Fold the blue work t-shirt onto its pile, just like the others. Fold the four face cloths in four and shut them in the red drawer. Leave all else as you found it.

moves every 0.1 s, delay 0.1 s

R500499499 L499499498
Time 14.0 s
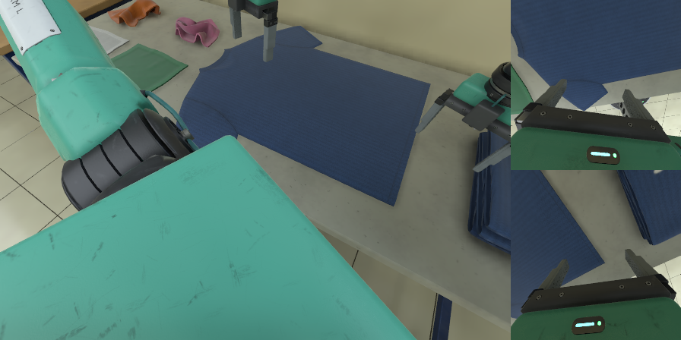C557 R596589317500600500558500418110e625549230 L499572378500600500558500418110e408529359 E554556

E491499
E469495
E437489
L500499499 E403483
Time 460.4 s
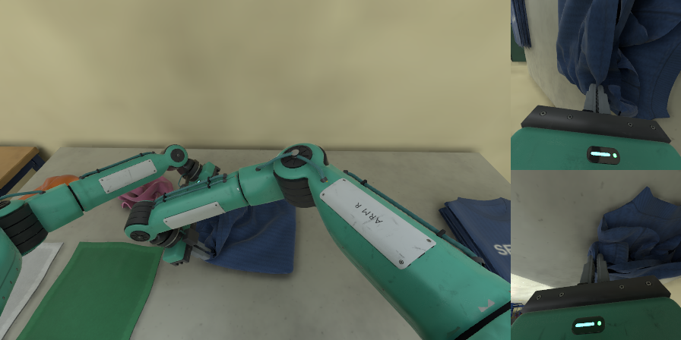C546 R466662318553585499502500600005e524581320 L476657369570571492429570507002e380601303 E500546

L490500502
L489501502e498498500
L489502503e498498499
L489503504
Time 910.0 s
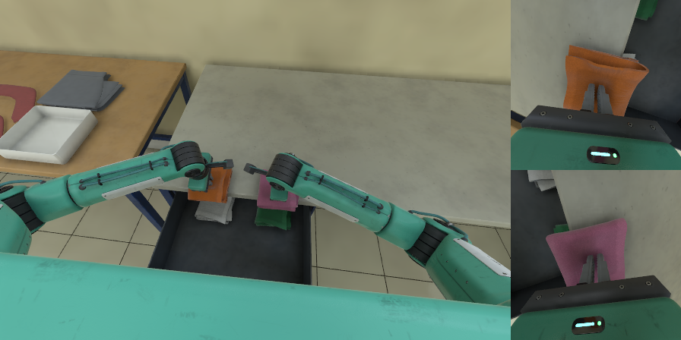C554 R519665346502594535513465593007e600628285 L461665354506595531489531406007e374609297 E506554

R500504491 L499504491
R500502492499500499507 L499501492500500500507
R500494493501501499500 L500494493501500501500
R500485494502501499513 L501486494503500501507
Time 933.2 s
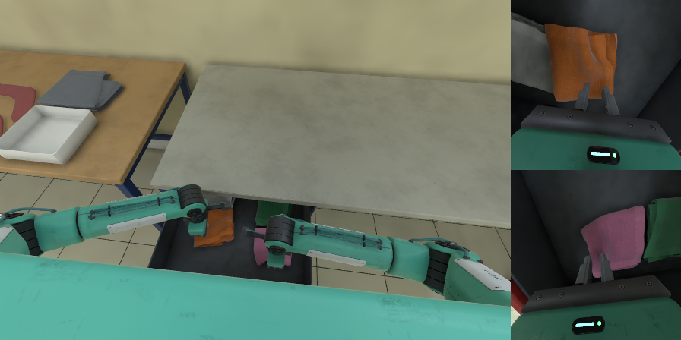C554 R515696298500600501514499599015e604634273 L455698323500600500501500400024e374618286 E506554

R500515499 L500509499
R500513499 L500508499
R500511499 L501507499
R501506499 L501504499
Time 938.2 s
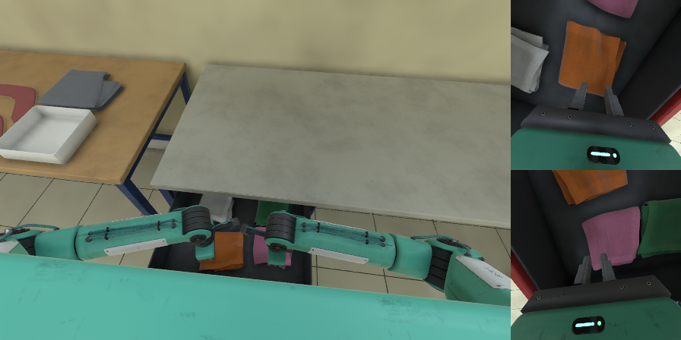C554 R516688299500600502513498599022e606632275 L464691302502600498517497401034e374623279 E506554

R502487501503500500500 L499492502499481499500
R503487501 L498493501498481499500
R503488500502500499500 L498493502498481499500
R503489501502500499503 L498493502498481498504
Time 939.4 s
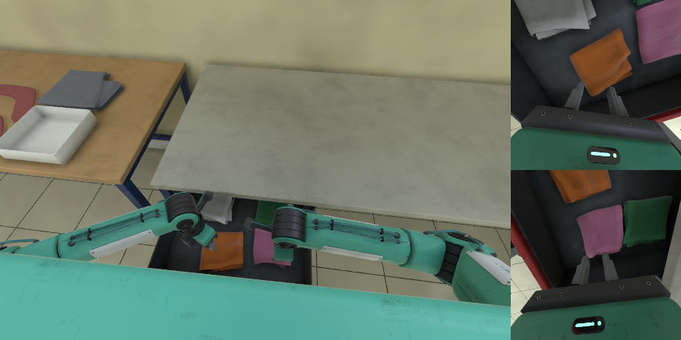C554 R519675301501599511513489599029e609629277 L461684307512599496584488447046e370624270 E506554

R505494501502500500500 L496497504498481498500
R505495501502500500500 L496498505498481499500
R506496501503500500500 L496499504498481499500
R506497501 L497498504499482499500
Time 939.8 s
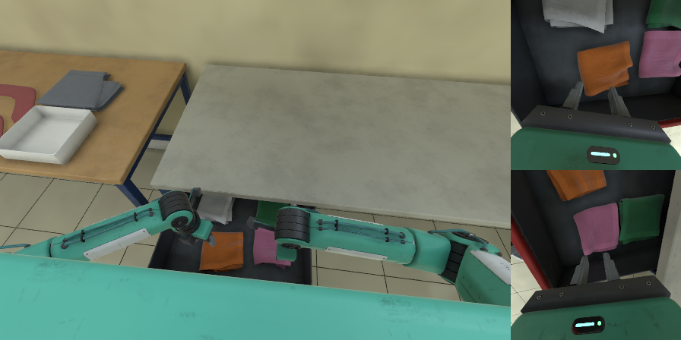C554 R522672302502599515513485598029e612627277 L459683309516599497596484476050e369624266 E506554

L498499502499489499500
R501499499 L499499501500496500503
hold
hold
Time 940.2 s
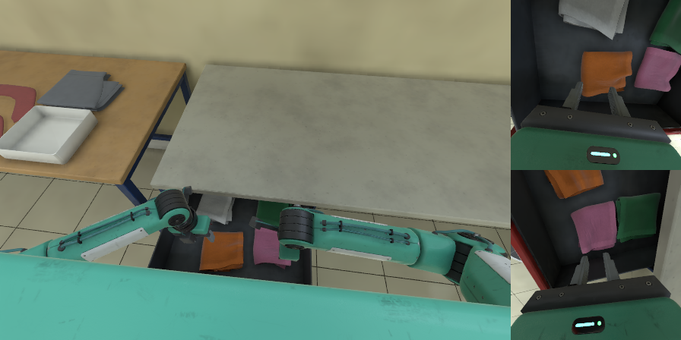C554 R523672302502599516513484598029e613627276 L458683310517599498598483489053e368624265 E506554

hold
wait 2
R511484504500503500500 L504500499500500501496
R521470508500506501500 L507501499501499503494
R528464511500507501500 L510502499501499504500
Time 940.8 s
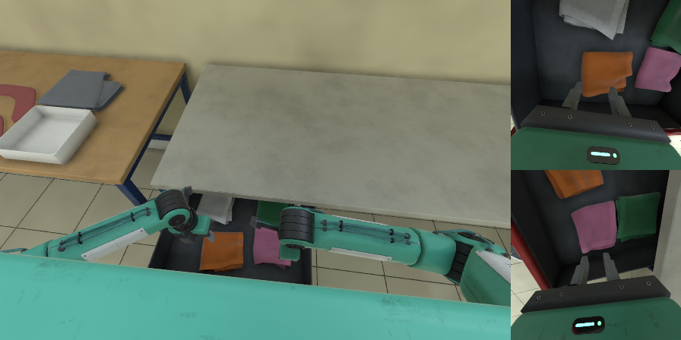C554 R526668303502599516515484597029e616624276 L459683310516599498598484489047e370626265 E506554

R530466510499507501500 L511502499500499504497
R532468510499507501500 L511502499500500504500
R533471510499508502500 L512503498501500504500
R536475511498509501500e529476492 L515504497501499504500
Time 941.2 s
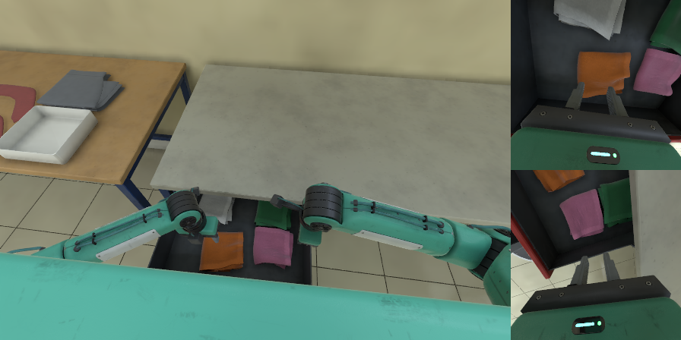C554 R538654307502599515525485596029e626616274 L463685309510599499599490490044e376630268 E506554

R539477511497511501500 L517504498500499504497
R543478512497512501500 L519504498500499504500
R546480512497512501500 L521504498501500504500
R548482511496512501500 L522505497501500504500
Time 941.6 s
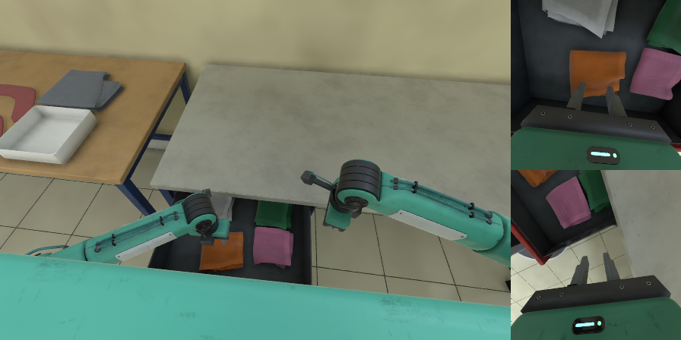C554 R555644312501599511541490591029e639605268 L470686309504600500600496491041e385636271 E506554

R547483511496512501500 L522505497500499504497
R543484509497512501500 L519506497500499504500
R539485507497512501500 L517507498501500504500
R534487504497510501500 L514509498501500504500
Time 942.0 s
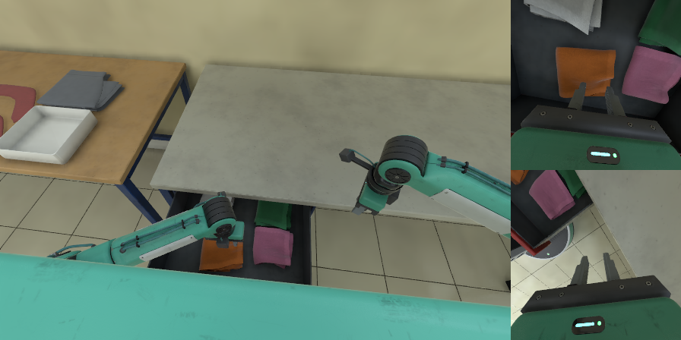C554 R571638316501600506554495584029e646597260 L478689308499600500600501492038e393640273 E506554

R531489503498509500500 L513510498500500504500
R528490502499508500500 L512512498500500503500
R526491501499508500500 L511514498500500503497
R522492500498508500500 L508514499501500503497
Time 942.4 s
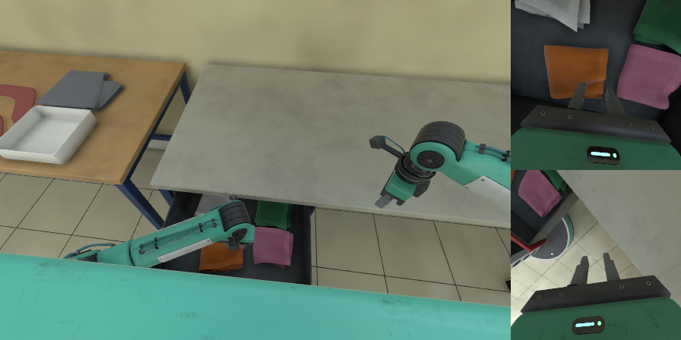C554 R585634317500600503565498576029e652590253 L484693307493600500599507492038e401643274 E506554

R516494499498507500500 L505513499501500503500
R510495499499505500500 L502513499e505501502
R507496499500503500500 L500512499
R504496499500502499500 L499511499
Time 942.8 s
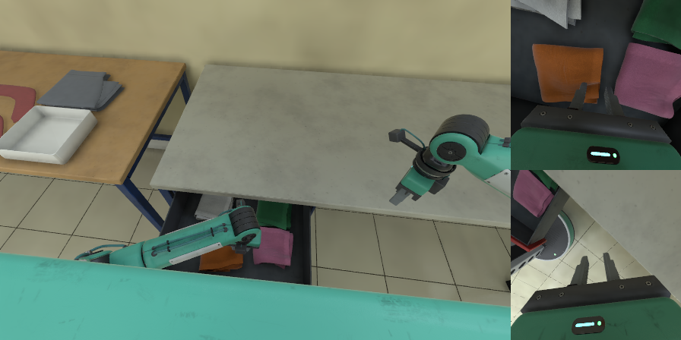C554 R593631317500600500573500569029e655585248 L486700307489599501599511492035e405645275 E506554

R503497499500502499500 L499511499
R502497499 L499511499
R502498499500501500500 L499509499
L500506499
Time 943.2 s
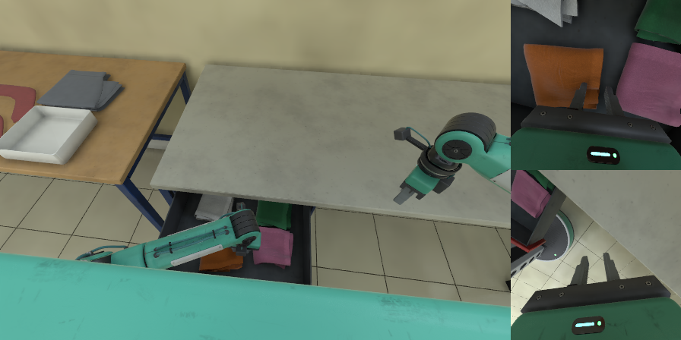C554 R594630317500600500574500567029e655585248 L486704307489599501599511492035e405645274 E506554

hold
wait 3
L499499500
R498498498 L498499500
hold
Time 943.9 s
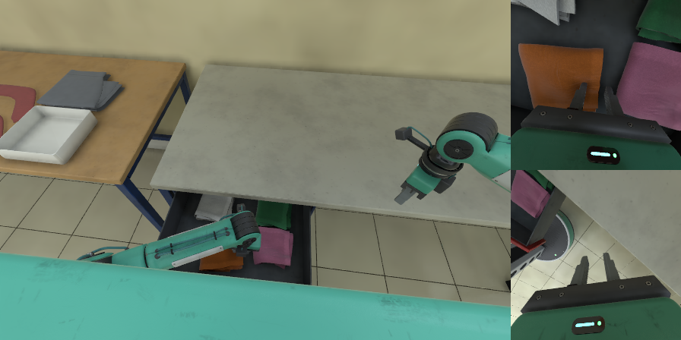C554 R595630317500600500574500567029e655584247 L486706307490599501599511492035e405645273 E506554

R498498499
hold
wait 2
L499502500
L499504500
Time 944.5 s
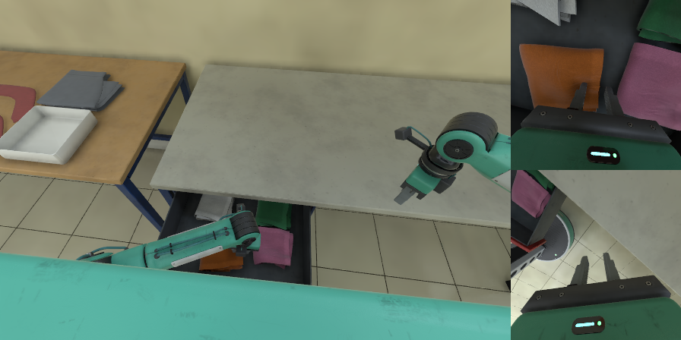C554 R594630317500600500574500567029e655584247 L486706307490599501599510492035e405645273 E506554

L499504499
L499503499
L499503499
hold
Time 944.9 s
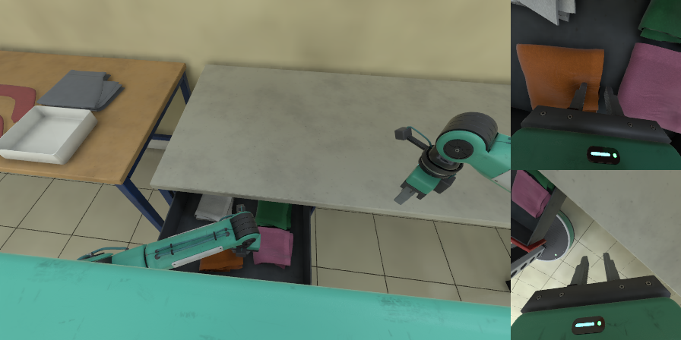C554 R594630317500600500574500567029e655584247 L486708307489599501599511492035e405646273 E506554

hold
L499501499
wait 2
L499501499
L499502500500500499495
hold
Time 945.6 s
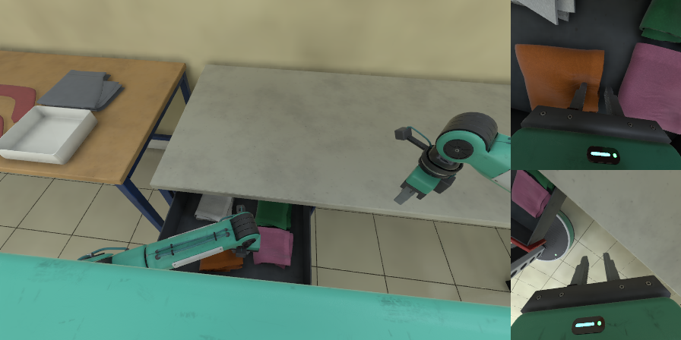C554 R594630317500600500574500567029e655584248 L486708307490599501599510492030e405646273 E506554

L498501499500500500494
L497501499
L497501499500500500494
L495501499
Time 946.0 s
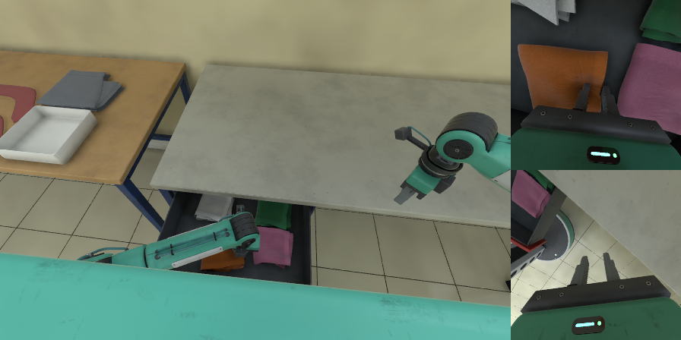C554 R594630317500600500574500567029e655584248 L485708307489599501599511492018e405646273 E506554

L495501499499500499494
L494502500
L495502500500500500495
L495501499
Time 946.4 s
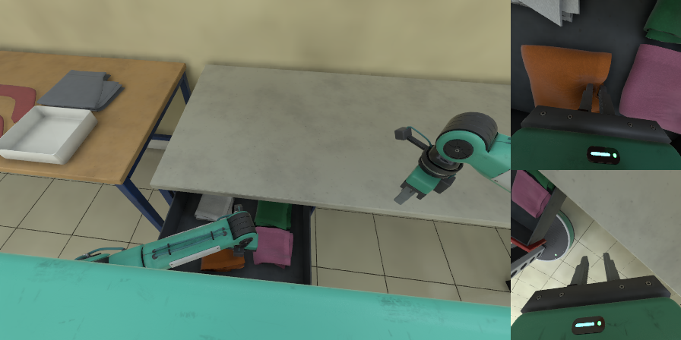C554 R594630317500600500574500567029e655584248 L484708308490599501599510492007e404645273 E506554

L495502499500500500495
L495502499
hold
hold
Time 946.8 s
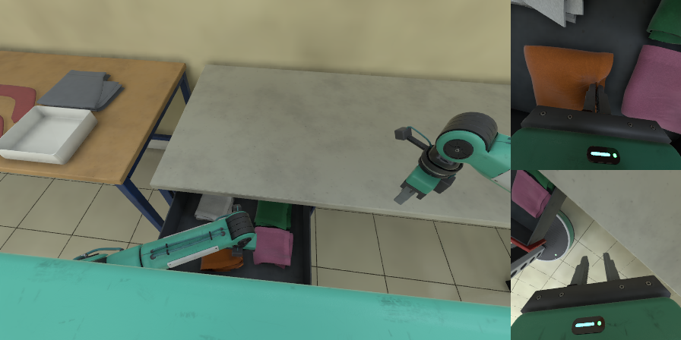C554 R594630317500600500574500567029e655584248 L483708308490599501599510492003e403645273 E506554

hold
L498501499
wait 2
L498498499500498502510
L498494498500497504509
L500494499500497505500
L502496499500497505506
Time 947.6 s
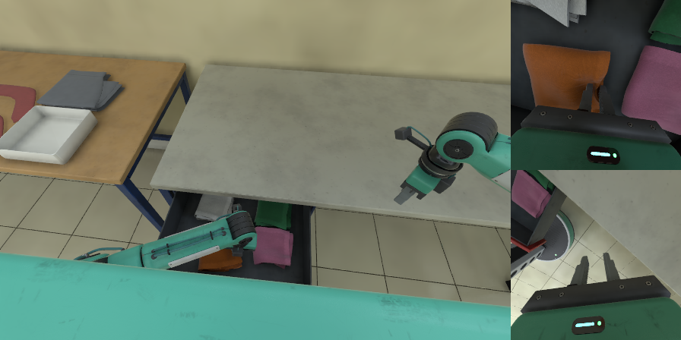C554 R594630317500600500574500567029e655584247 L483707307486599501599514495012e405645273 E506554

L503498499500497504500
L503498499500497504513
L502499499500497504500
L503499499500497504507
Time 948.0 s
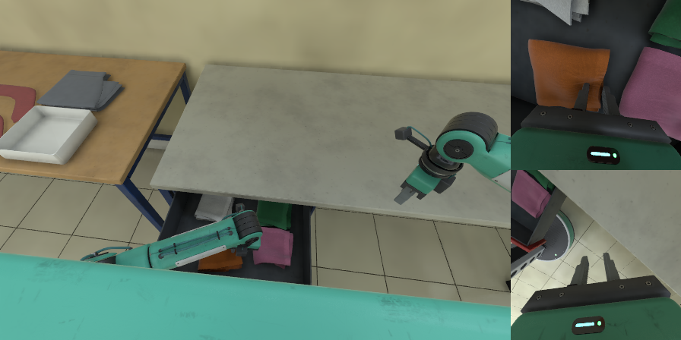C554 R594630317500600500574500567029e655584247 L484706307481598500598519498025e408646274 E506554

L501499499500497505500
L501499500500498504500
L500500499500498502500
L499502499
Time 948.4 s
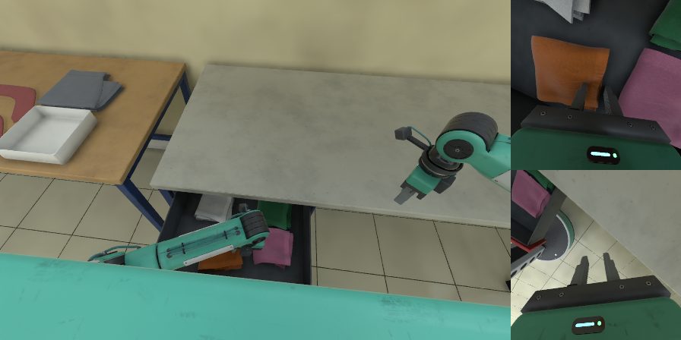C554 R594630317500600500574500567029e655584247 L485706307475597499597525502032e412647275 E506554

L499503499
L500504500
hold
hold
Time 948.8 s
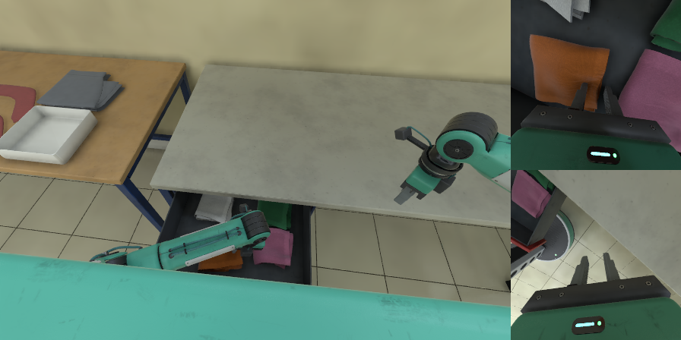C554 R594630317500600500574500567029e655584247 L485707307474597499597526503032e413648274 E506554

L499499499
hold
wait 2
L499502499
L498504499
